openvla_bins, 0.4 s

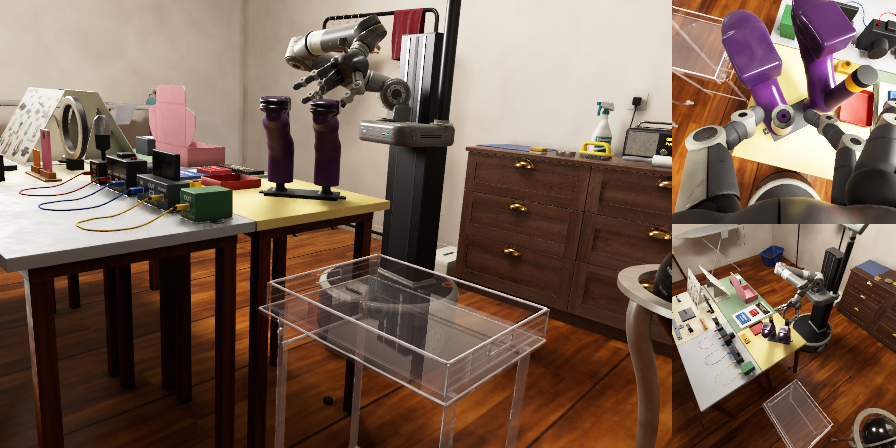R -10 -365 1541, -42 84 -35, -83 -20 52, 54, tips 0 -40 176, 30 125 157, 0 38 178, -30 125 157. Base. Camera 1017, 6 -97 -23

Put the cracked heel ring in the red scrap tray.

127 132 129 130 129 127 83 128 131 128 128 128 128 128 125 128 128 128 128 128 128 128
